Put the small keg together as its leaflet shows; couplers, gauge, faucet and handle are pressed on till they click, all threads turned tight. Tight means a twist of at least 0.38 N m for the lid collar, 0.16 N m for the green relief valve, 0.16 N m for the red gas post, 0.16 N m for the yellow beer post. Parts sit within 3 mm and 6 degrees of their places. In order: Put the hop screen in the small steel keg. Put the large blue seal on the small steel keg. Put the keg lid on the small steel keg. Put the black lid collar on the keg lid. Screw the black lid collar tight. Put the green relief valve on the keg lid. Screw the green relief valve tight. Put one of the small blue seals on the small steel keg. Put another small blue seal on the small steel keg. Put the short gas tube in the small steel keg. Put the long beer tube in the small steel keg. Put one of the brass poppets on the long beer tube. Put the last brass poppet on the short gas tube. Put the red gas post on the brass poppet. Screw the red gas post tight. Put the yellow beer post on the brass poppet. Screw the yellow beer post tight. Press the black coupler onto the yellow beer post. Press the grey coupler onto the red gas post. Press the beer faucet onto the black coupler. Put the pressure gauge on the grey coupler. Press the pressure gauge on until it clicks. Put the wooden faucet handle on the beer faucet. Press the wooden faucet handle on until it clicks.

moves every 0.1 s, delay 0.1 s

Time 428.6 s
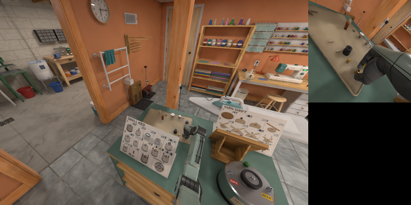C536 R572699398500600505498495600008t519537649i521576650m508552590r487549580e539652289 E557536

Ri501495500
Rt500505500i500495500
Rt500499500i500495500
Rt500499500i500495500
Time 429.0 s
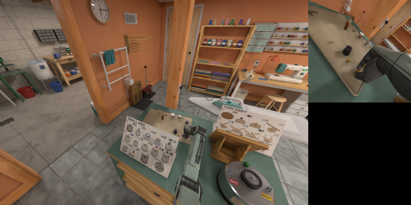C536 R572699398500600505498495600001t519542649i521571650m507552590r487549580e539652289 E557536

Rt501504499i501497499m500500499
Rt501510498i501496498m501500496r500500496
hold
Ri501494498m500500496
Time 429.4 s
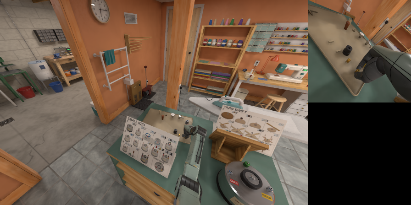C536 R572699398500600505498495600000t520542649i522569650m508552587r487549577e538652289 E557536

R500500500m500500496r500500497
Rm500500496r500500497
Rm500500496r500500497
Rm500500496r500501497 E492502
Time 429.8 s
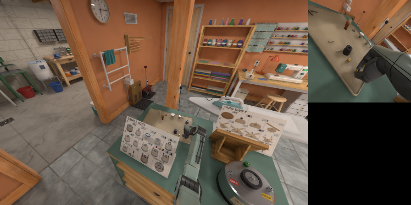C536 R572699398500600505498495600000t519543649i522569650m508552582r487549573e538652289 E557536

E468508
Rm500501498r500501498 E435516
E406524
E392527
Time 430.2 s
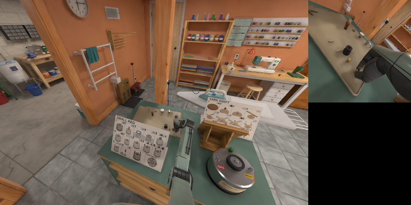C538 R542699408499600505481495598000t519543649i522569650m508553579r487550570e528651295 E547538

Rm500500499r500501499 E398526
R500500500500500499500 E422520
hold
hold
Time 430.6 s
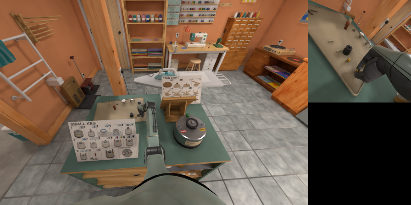C544 R466696411497600504443495582000t519543649i522569650m508553578r487551569e499649301 E523544

hold
hold
hold
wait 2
R500484500
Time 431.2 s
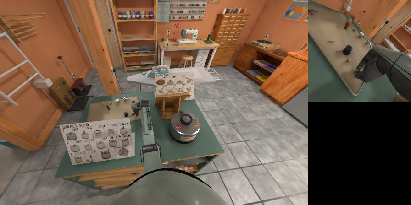C545 R459696409497600504440495580000t519543649i522569650m508553578r487551569e496649301 E521545

R501468500500501500500
R505457499500503500500
R508452497499504500500
R512449494499504500500
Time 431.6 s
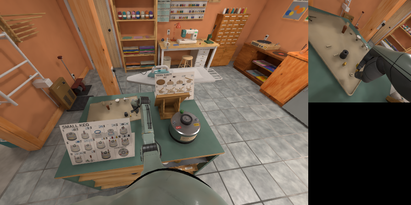C545 R460684409497600505442495581000t519543649i522569650m508553578r487551569e496648302 E521545

R515451491500504500500
R520456485500504500500
R526463478499504500500
R531471472499504500500
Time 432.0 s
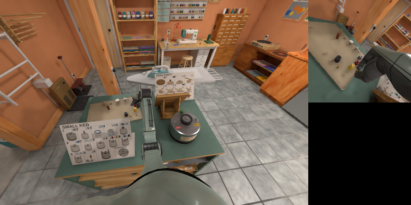C545 R466663405497600505447494585000t519543649i522569650m508553578r487551569e498648303 E521545

R535477470499504500500
R539483470498503500500
R542486471498503500500
R544489474499504499500
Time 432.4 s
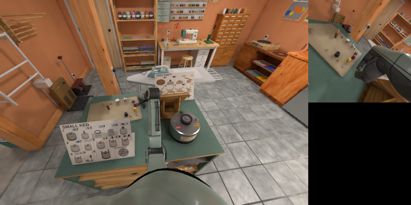C545 R481652392497600505452494588000t519543649i522569650m508553578r487551569e504651299 E521545

R546490477499504499500
R548491481499504500500
R550491484499504500500
R551492487498504500500
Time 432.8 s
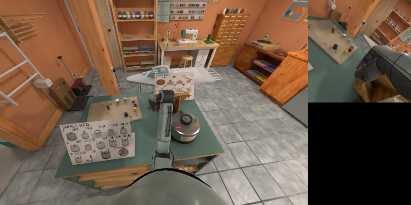C545 R501647382498600506458494590000t519543649i522569650m508553578r487551569e512654294 E521545

R551492490499504500500
R551492492499504499500
R551492493499504499500t502507498
R552493494500504499500
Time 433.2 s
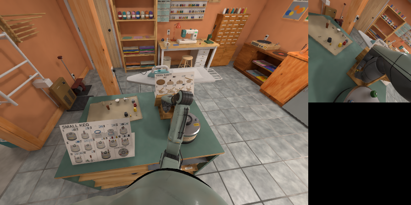C545 R524643376498600505464495593000t519543649i522569650m508553578r487551569e523652294 E521545

R552495494500504500500
R551497495500504500500
R551500496499504499500
R551502496500504499500
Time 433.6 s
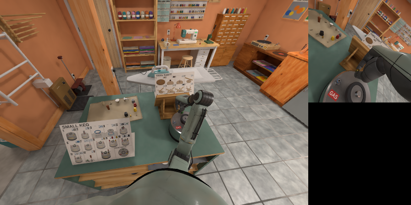C545 R547641374498600505469495595000t520543649i522569650m508553578r487551569e534649294 E521545

R551505496500504500500
R550508497500504500500
R548512497500504499500
R538516498500504499500
